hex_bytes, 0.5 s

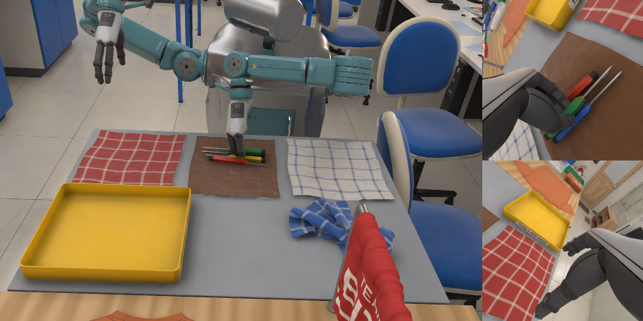R -298 453 1052, 0 100 0, -13 0 -99, 96, tips 15 -12 123, 21 106 124, 4 106 125. L 26 650 1015, 16 97 18, 10 -20 98, 12, tips 15 -32 124, 21 -60 126, 4 -58 125. Base. Camera 685, 3 56 83, 100 -5 0

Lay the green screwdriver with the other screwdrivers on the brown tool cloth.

800800800800800800000800800800800800800800800800800800800800800800D717F08AC82F80677781F7FD7B7814800800800
